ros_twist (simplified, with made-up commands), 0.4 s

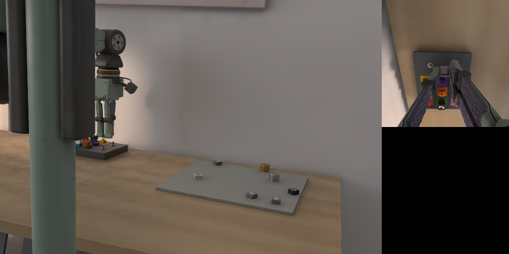R 802 195 793, 0 -1 -100, -100 2 0, 17. Base. Camera -241 -390 1027, 94 30 -18, 32 -95 6

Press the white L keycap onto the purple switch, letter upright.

twist: {linear: {x: 0.017, y: 0.081, z: -0.027}, angular: {x: 0.01, y: 0.00, z: -0.03}}
gripper: {position: 0.000}
cmd_vel: {linear: {x: 0.000, y: 0.000}, angular: {z: 0.000}}
